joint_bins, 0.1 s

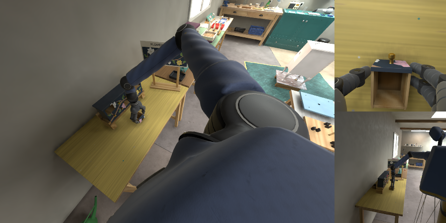R joints 88 42 -121 105 -60 -8 43, 675 -273 40, -3 -1 -100, -29 96 0, 78, tips 0 -51 176, 15 49 178, -15 49 178. Torso joints 900. Base. Camera 113 -58 857, 43 -42 -80, -70 -71 0

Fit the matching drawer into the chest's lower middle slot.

126 134 128 136 137 114 125 131 128 128 128 128 128 128 128 128 128 128 128 128 128
